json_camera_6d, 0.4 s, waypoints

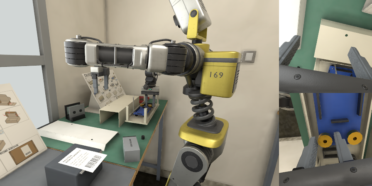R 67 77 946, -2 97 23, -99 -5 16, 32. L -207 -23 797, -1 97 23, 30 -22 93, 92. Base. Camera 368, 2 -97 -23
{"right": {"position": [0.067, 0.077, 0.946], "rotation": [-0.164, 0.228, -0.960, -0.986, -0.054, 0.156], "gripper": 0.032}, "left": {"position": [-0.207, -0.023, 0.797], "rotation": [-0.954, -0.083, 0.289, 0.300, -0.218, 0.929], "gripper": 0.092}, "base": [0.000, 0.000, 0.000]}

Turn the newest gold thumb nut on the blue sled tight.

{"right": {"position": [0.067, 0.076, 0.946], "rotation": [0.722, 0.172, -0.670, -0.692, 0.161, -0.704], "gripper": 0.032}, "left": {"position": [-0.207, -0.022, 0.797], "rotation": [-0.954, -0.083, 0.289, 0.300, -0.218, 0.929], "gripper": 0.092}, "base": [0.000, 0.000, 0.000]}
